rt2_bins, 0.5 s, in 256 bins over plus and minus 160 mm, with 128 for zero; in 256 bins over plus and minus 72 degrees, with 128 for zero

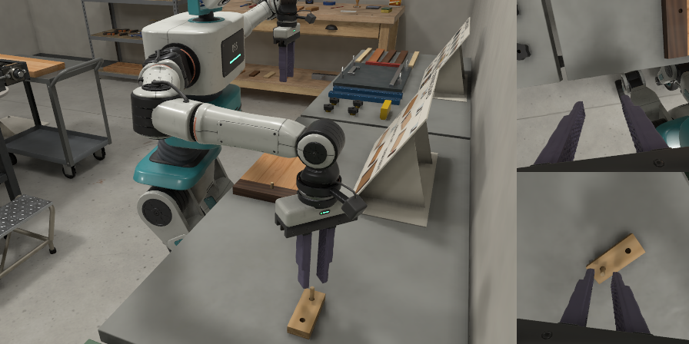R 464 -587 70, 0 0 -100, -81 -59 0, 26. L 245 269 178, 0 0 -100, -16 -99 0, 54. Base. Camera 526 -1180 602, -23 85 -48, 97 25 -2

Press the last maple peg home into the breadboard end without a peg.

0 128 128 108 128 128 128 204 128 128 128 128 128 128 147 128 128 128
